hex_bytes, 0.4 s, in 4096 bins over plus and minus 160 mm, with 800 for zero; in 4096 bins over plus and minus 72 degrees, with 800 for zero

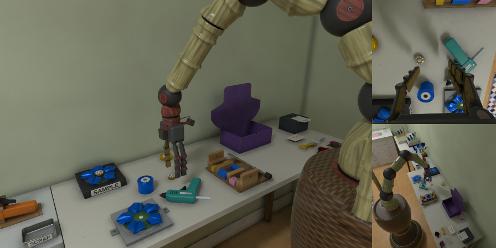R -59 488 852, 1 100 -1, 55 -2 -83, 78. Base. Camera 564, -1 35 94, 100 3 0

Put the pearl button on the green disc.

8755FA89B8018007DE9B8800800800
